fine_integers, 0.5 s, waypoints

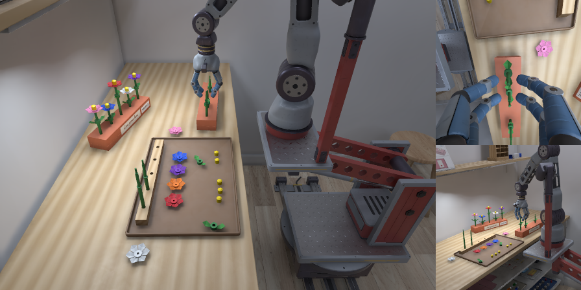R 603 -79 147, 0 0 -100, 100 -6 0, 29, tips 18 -23 147, 18 22 147, -18 21 146, -18 -21 146. Base. Camera 576 927 658, -1 -80 -60, -100 1 1
60341,-7892,14731,22874,21513,18,2913,1841,-2321,14661,1842,2193,14680,-1842,2092,14642,-1842,-2101,14642,0,0,0

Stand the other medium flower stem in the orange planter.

61625,-5075,18884,22887,21523,3,3703,1841,-2611,14656,1842,2614,14676,-1842,2658,14643,-1842,-2661,14646,-2,24,0
